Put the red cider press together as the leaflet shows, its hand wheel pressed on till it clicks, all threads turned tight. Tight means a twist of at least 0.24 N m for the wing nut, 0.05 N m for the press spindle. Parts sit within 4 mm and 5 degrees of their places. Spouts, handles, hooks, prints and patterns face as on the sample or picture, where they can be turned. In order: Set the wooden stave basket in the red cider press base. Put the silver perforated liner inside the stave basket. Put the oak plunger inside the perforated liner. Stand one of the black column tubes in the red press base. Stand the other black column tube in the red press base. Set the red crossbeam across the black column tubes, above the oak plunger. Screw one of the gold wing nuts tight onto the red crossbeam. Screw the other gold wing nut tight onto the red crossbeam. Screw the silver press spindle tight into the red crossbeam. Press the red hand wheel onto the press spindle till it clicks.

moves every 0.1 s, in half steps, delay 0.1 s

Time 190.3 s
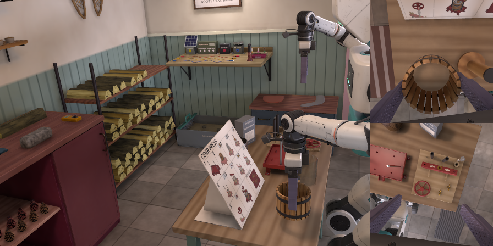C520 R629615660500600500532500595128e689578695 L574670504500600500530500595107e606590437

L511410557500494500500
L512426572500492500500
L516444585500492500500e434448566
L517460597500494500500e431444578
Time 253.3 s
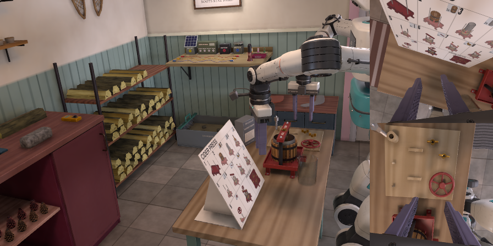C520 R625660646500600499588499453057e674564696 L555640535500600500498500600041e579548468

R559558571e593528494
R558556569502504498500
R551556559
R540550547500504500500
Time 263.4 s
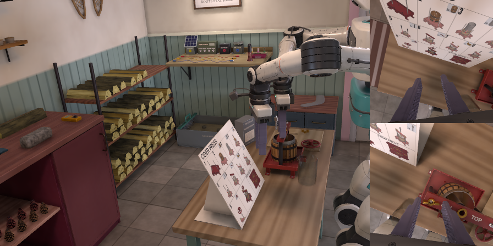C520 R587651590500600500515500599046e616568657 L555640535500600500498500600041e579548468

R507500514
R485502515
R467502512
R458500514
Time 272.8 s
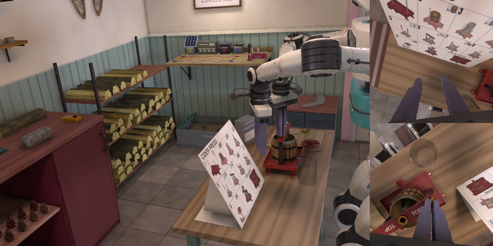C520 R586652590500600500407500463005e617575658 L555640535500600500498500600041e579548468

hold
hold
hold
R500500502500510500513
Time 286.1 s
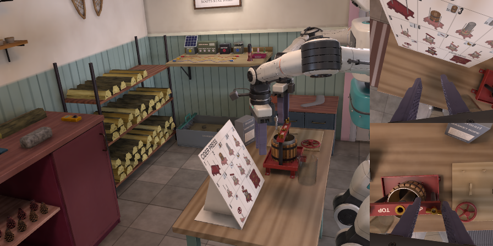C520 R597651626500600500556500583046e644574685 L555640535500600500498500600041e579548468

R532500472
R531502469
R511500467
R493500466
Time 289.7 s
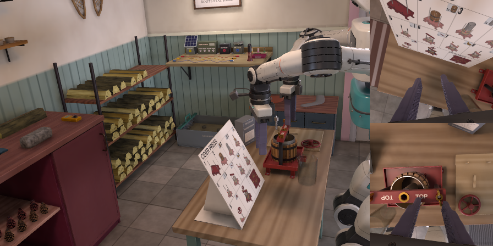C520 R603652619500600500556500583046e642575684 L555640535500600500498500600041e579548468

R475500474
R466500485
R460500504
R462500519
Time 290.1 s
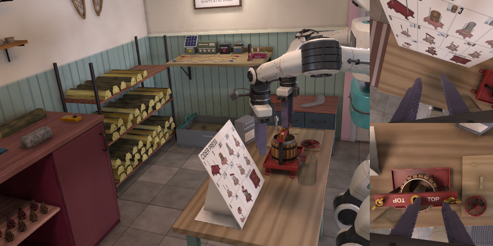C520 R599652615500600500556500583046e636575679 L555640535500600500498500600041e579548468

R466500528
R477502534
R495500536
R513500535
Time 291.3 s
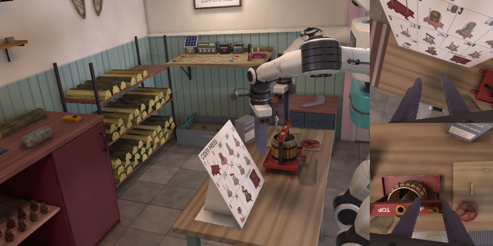C520 R597652625500600500556500583046e643574684 L555640535500600500498500600041e579548468

R530498482
R526498495
R507500516
R498500518
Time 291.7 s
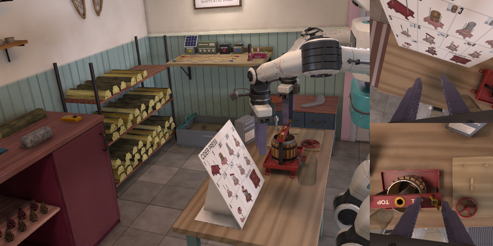C520 R602652624500600500556500583046e644575685 L555640535500600500498500600041e579548468

hold
hold
R498500500500500500460
R498500500500500500460
R500500500500500500460
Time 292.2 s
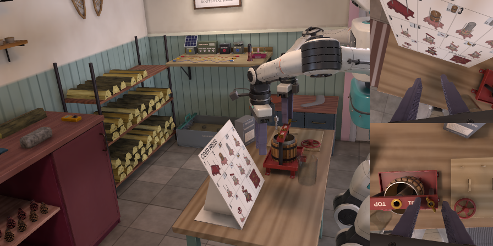C520 R601652626500600500556500583046e646574686 L555640535500600500498500600041e579548468

hold
R500500500500500500465
hold
hold
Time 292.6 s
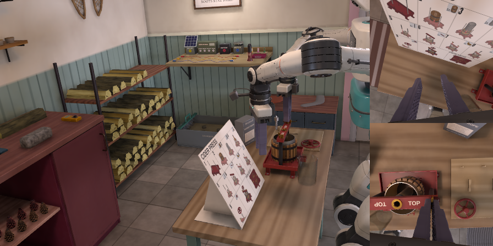C520 R601652626500600500556500583004e646574686 L555640535500600500498500600041e579548468

hold
hold
hold
R500500500500504500500
R500500500500526500500
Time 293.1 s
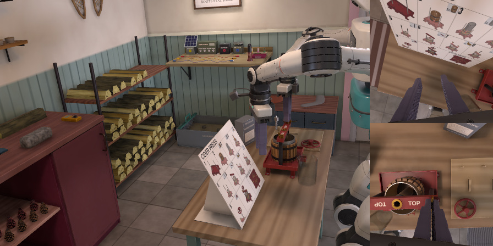C520 R601652626500600500556500583004e646574686 L555640535500600500498500600041e579548468

R500500500500554500500
R500500500500578500500
R500500500500592500500e500500500
R500502500500596500500
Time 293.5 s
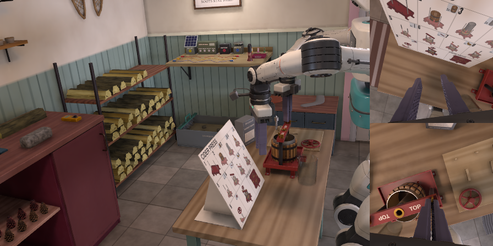C520 R601652626500600500577500564004e646576686 L555640535500600500498500600041e579548468

R500502500500598500500
R500502500500600500500
R500500500500600500500
R500500500500600500500
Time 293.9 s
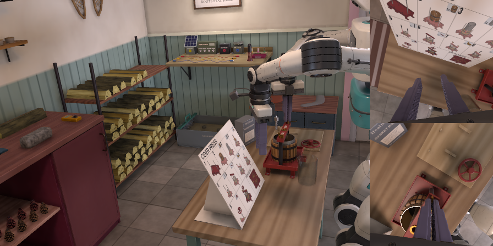C520 R601652626500600500599500488004e646577686 L555640535500600500498500600041e579548468

R500502500500600500500
R500502500500598500500
R500502500500598500500e502506500
R500502500500600500500
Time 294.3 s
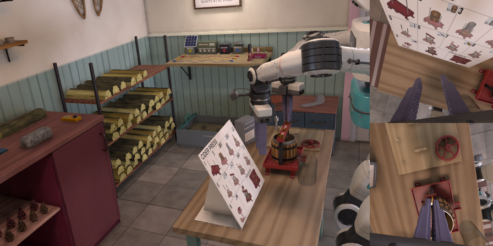C520 R601652626500600500571500430004e647579686 L555640535500600500498500600041e579548468

R500502502500600500500
R500502502500600500500
R500502502500600500500e500506498
R500502502500600500500
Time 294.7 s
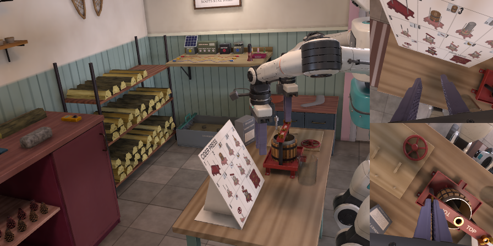C520 R601652626500600500505500400004e647581686 L555640535500600500498500600041e579548468

R500502502500598498500
R500502502500598498500
R500502502500598500500
R500502502500586500500
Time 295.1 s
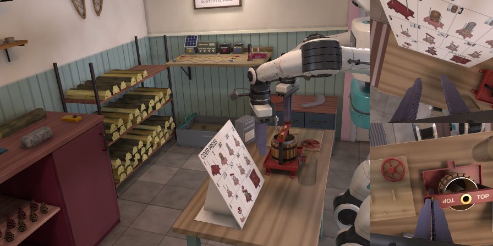C520 R601652626500600500430500429004e648583685 L555640535500600500498500600041e579548468

R500502502500570498500e500502500
R500502502500544498500
hold
hold
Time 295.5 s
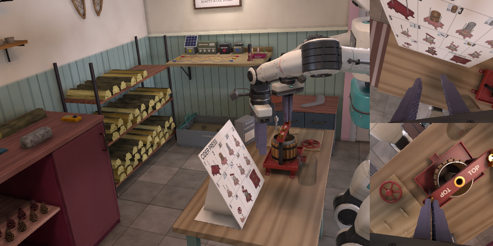C520 R601652626500600500405500469004e648584685 L555640535500600500498500600041e579548468

hold
R500502502500506500513
hold
hold
hold
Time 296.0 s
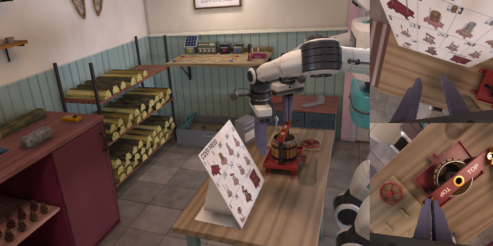C520 R601652626500600500404500471012e648584685 L555640535500600500498500600041e579548468

R500500500
hold
hold
hold
R500488502
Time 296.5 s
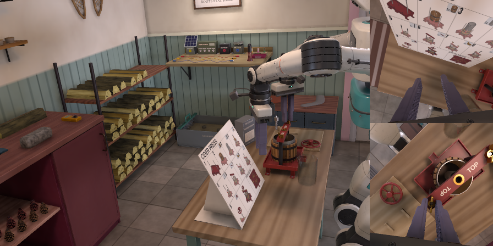C520 R601652626500600500404500472017e648584685 L555640535500600500498500600041e579548468

R500476508500498500525
R503466527500488500500
R504464550500478500500
R505482576500472500500
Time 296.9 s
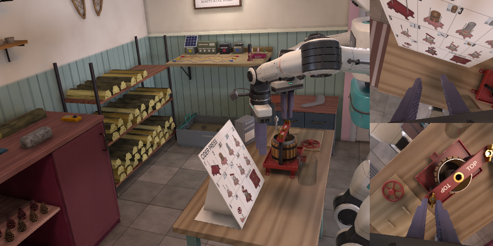C520 R601648629500600500405500469017e649582687 L555640535500600500498500600041e579548468

R507508597500470500500
R509524606500470500500
R509530608500472500500
R507532606500472500500
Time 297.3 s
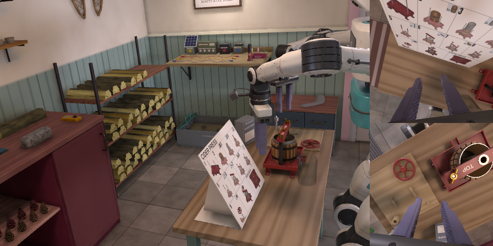C520 R603647648500600500414500449042e664578693 L555640535500600500498500600041e579548468

R507534606500470500500
R507532606502470500500
R508532604502472500500
R508534604502472500500
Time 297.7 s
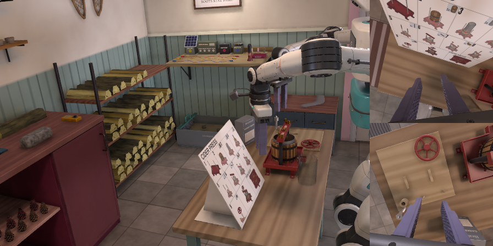C520 R604655671500600499427500432042e675577695 L555640535500600500498500600041e579548468

R508534602502470500500
R506534591502472500500
R503532574500478500500e500498500
R502526549500484500500
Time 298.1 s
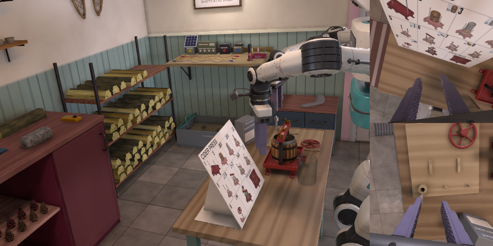C520 R606662693500600500442500418042e679578695 L555640535500600500498500600041e579548468

R502516529502488500500
R502508513
hold
hold
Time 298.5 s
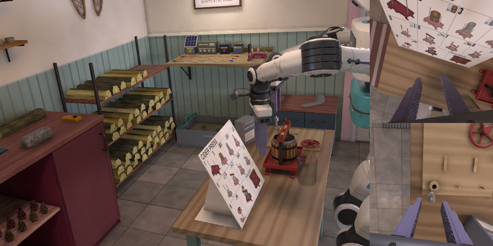C520 R606666700501600500450500413042e678578695 L555640535500600500498500600041e579548468

hold
R500508500
R500518500
R498530500500502502500
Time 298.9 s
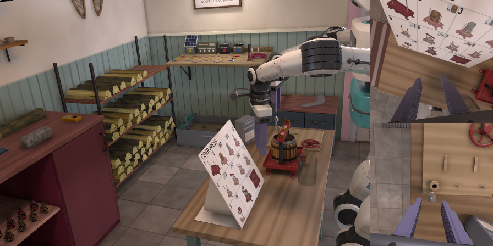C520 R606667700500600500450500413042e678578695 L555640535500600500498500600041e579548468

R498540500
R498544500
R500542500
R500532502
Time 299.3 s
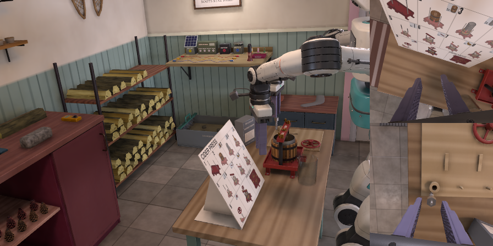C520 R606674700500600500449500414042e676581695 L555640535500600500498500600041e579548468

R500522500
R500510500
hold
R500500500
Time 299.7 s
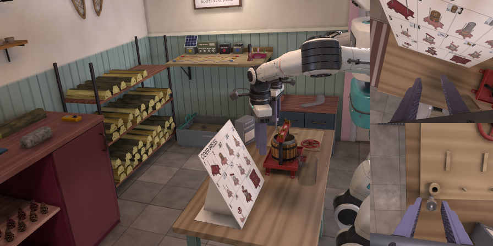C520 R606680700500600500449500414042e675583694 L555640535500600500498500600041e579548468

R500500500500500500467
hold
hold
hold
hold
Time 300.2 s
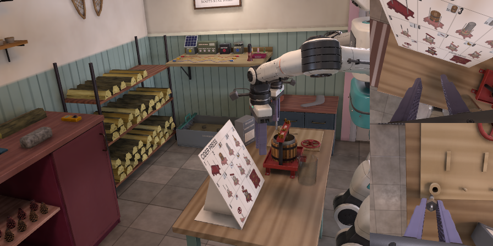C520 R606680700500600500449500414020e675583694 L555640535500600500498500600041e579548468

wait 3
R500488498
R498474498
R497452493500492500500
R495436485500484500500
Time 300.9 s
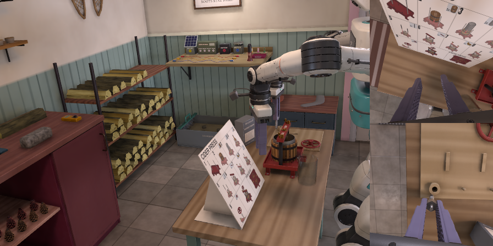C520 R606678700500600500449500414020e676582694 L555640535500600500498500600041e579548468

R490434469500474498500
R483440452500466498500
R478450436500462500500
R476458426498462500500
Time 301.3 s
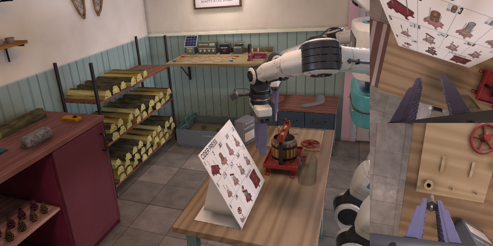C520 R604664694500600501466501406020e677578695 L555640535500600500498500600041e579548468

R477462420498462500500
R478464418500462500500
R478464416500462500500e462494494
R482464417498462500500e458488494
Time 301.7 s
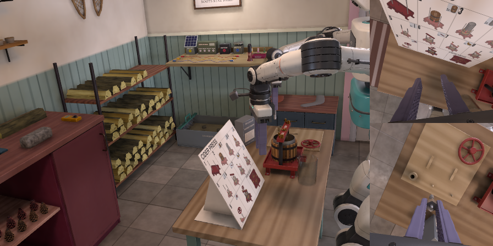C520 R600656679500600500491500400020e672578695 L555640535500600500498500600041e579548468

R484462417498462500500e459494492
R484462415498464500500e455498489
R487464414500464500500
R489464414500462500500
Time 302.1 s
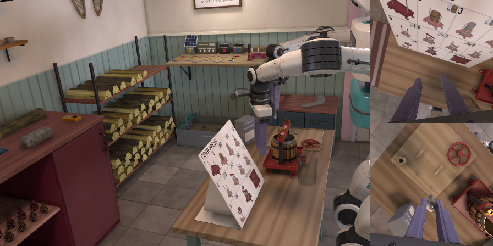C520 R595647659500600500523500403020e662576693 L555640535500600500498500600041e579548468

R489464414498462500500
R491464414498462500500
R495466413500462500500
R497472412500462500500
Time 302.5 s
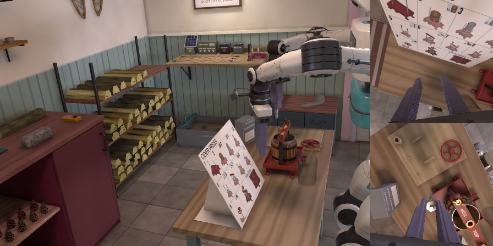C520 R593639640500600500550500413020e651575688 L555640535500600500498500600041e579548468

R497480412500462500500
R499486412498462500500
R501496416498464500500
R501504427500466500500e453498462
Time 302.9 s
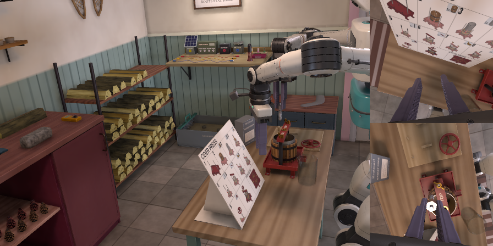C520 R593635621500600500572500431020e638575681 L555640535500600500498500600041e579548468

R501506447500474500500
R500506467498478500500
R501504484498464500500
R501502496500444500500
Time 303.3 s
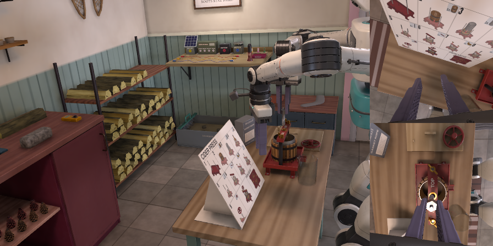C520 R593636609500600501584500446020e630575674 L555640535500600500498500600041e579548468

R500498500500424500500
R500498500500410500500
R500498500500402500500
R500500500500400500500
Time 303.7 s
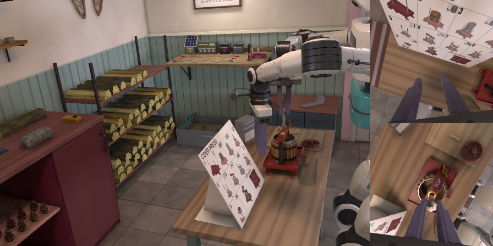C520 R593636608500600500600500499020e629574674 L555640535500600500498500600041e579548468

R500500500500400500500
R500500500500400500500
R500498500500400500500
R500498500500400500500
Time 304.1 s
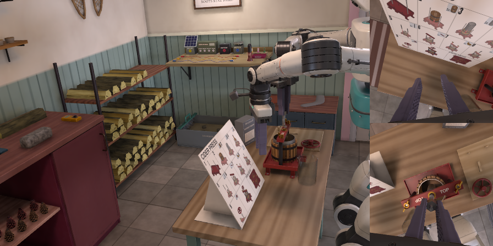C520 R593636608500600500573500568020e629574674 L555640535500600500498500600041e579548468

R500500500500400500500
R500500500500404500500
R500498502502416500500
R500498502502432500500
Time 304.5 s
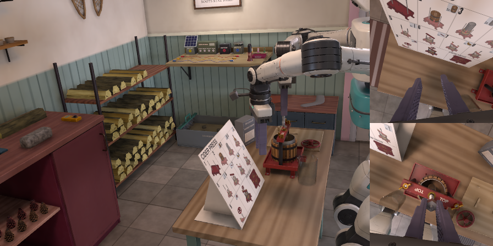C520 R593636608500600500509500600020e629573674 L555640535500600500498500600041e579548468

R500500500500460500500
hold
hold
R500498500500500500500
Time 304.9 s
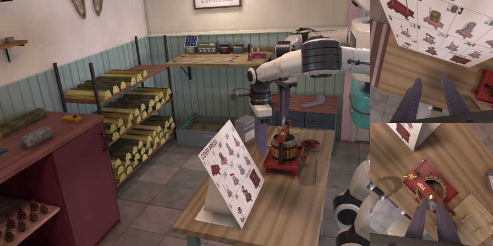C520 R593636608500600500476500597020e629573674 L555640535500600500498500600041e579548468

hold
R500500500
R502506498
R504514499
R502516500
R502516500
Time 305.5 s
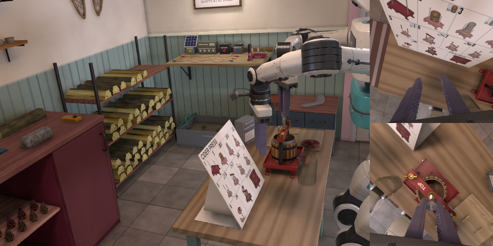C520 R593637608500600500476500597020e630574674 L555640535500600500498500600041e579548468

R502516500500500498500
R500512500
R498510500e498494500
Re498494500
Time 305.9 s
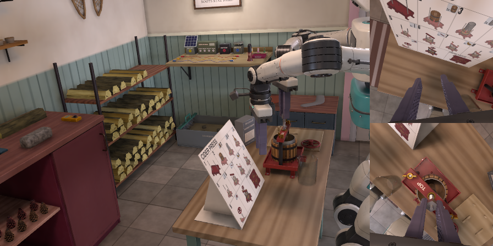C520 R594640608500600500476500597020e630575674 L555640535500600500498500600041e579548468

hold
hold
R500510500500528500500
R498510500500558500500
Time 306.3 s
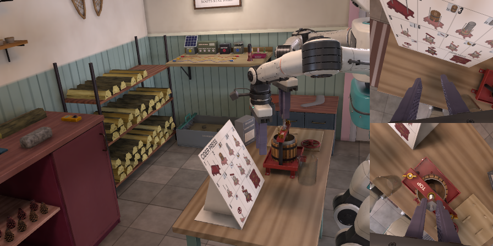C520 R594640608500600500476500597020e630574674 L555640535500600500498500600041e579548468

R498510500500582500500
R498510500500596500500
R498510500500604500500
R498510500500606500500
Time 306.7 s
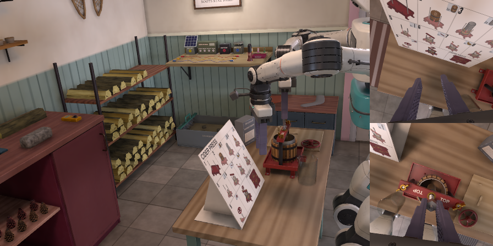C520 R594640608500600500531500595020e630575674 L555640535500600500498500600041e579548468

R498510500500604500500
R498510500500604500500
R498510500500606500500
R498510502500606500500
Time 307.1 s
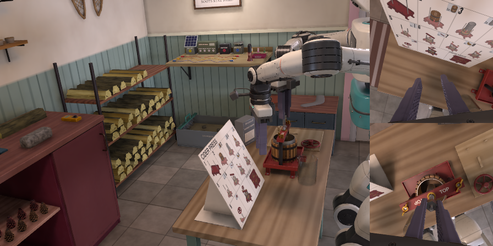C520 R594640608500600500584500555020e630577674 L555640535500600500498500600041e579548468

R498510502500604500500
R500510502500604500500
R500510502500606500500
R500510502500606498500
